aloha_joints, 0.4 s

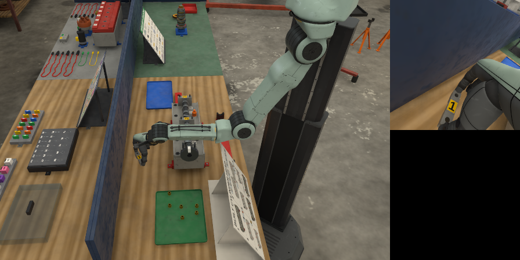R joints 51 21 72 -31 -70 74, 416 -542 126, 18 -9 -98, -44 -90 0, 47, tips 20 9 149, 18 99 150, 8 52 79, -14 49 71. Torso joints 838. Base. Camera 1145 248 1247, -62 -41 -67, -56 83 2
[0.882, 0.364, 1.262, -0.541, -1.215, 1.292, 0.41, 0.020, 0.009, 0.149, 0.018, 0.099, 0.150, 0.008, 0.052, 0.079, -0.014, 0.049, 0.071, 0.838, 0.000, 0.000, 0.000]

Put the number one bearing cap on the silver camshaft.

[0.958, 0.249, 1.651, -0.325, -1.308, 0.825, 0.28, 0.021, 0.049, 0.143, 0.024, 0.060, 0.141, 0.008, 0.053, 0.076, -0.014, 0.051, 0.067, 0.838, 0.000, 0.000, 0.000]
